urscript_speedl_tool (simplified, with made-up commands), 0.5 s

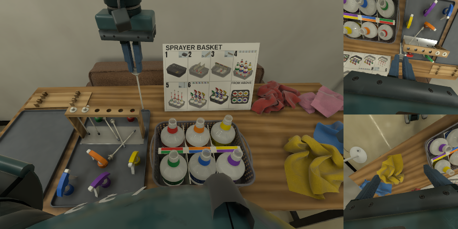R 390 258 163, 0 100 0, -97 0 26, 110. L -92 223 364, 0 100 0, -100 0 7, 10. Base. Head 15 48. Camera 1377, 0 74 67, 100 0 0

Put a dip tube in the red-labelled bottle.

right: speedl(in_tool([0.000, 0.000, 0.000, 0.00, 0.00, 0.00]), a=5)
right: rq_move(0)
left: speedl(in_tool([0.024, -0.182, 0.016, 0.00, 0.00, 0.00]), a=5)
left: rq_move(240)
set_base([0.000, 0.000, 0.000])
set_head([0.00, 0.00])
